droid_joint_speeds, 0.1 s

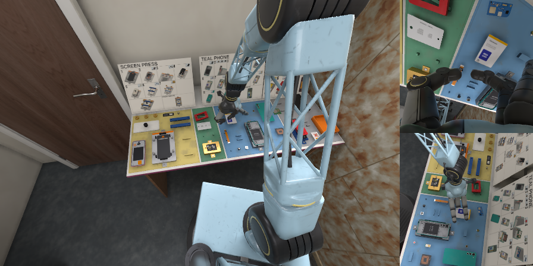R joints -25 30 -9 121 9 31 58, 585 159 76, -1 0 -100, 65 -76 0, 18, tips 0 -22 157, 30 125 157, 0 19 160, -30 125 157. Torso joints 530. Camera 9 215 816, 53 9 -84, 17 -99 0

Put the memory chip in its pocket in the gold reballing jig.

[-0.07, 0.23, -0.37, -0.40, 0.33, 0.22, 0.87, 0.89, 0.000, 0.000, 0.000, 0.000, 0.000, 0.000, 0.000, 0.000, 0.000, 0.000, 0.000, 0.000, 0.000]
